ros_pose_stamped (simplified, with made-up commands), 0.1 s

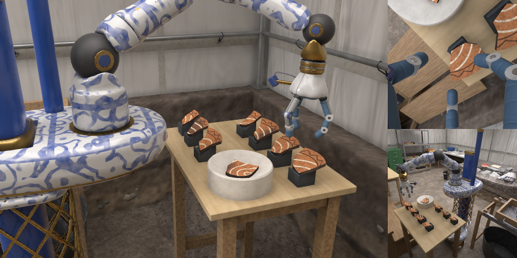R 552 -138 159, -9 -3 -100, 94 32 -10, 70, tips 0 -45 147, 36 21 147, -36 21 147. Base. Camera 23 -925 529, 27 89 -37, 96 -29 -1
pose: {position: {x: 0.5523, y: -0.1380, z: 0.1593}, orientation: {x: -0.582, y: -0.812, z: 0.038, w: 0.030}}
gripper: {position: 0.0697}
thumb: {thumb_x: 0.0000, thumb_y: -0.0454, thumb_z: 0.1468}
index: {index_x: 0.0360, index_y: 0.0211, index_z: 0.1469}
middle: {middle_x: -0.0360, middle_y: 0.0206, middle_z: 0.1469}
base: {forward: 0.0000, left: 0.0000, turn_left: 0.000}

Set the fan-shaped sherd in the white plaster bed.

pose: {position: {x: 0.5824, y: -0.1376, z: 0.1360}, orientation: {x: -0.647, y: -0.761, z: 0.035, w: 0.033}}
thumb: {thumb_x: 0.0000, thumb_y: -0.0429, thumb_z: 0.1469}
index: {index_x: 0.0370, index_y: 0.0219, index_z: 0.1471}
middle: {middle_x: -0.0371, middle_y: 0.0211, middle_z: 0.1471}
base: {forward: 0.0001, left: 0.0001, turn_left: 0.000}
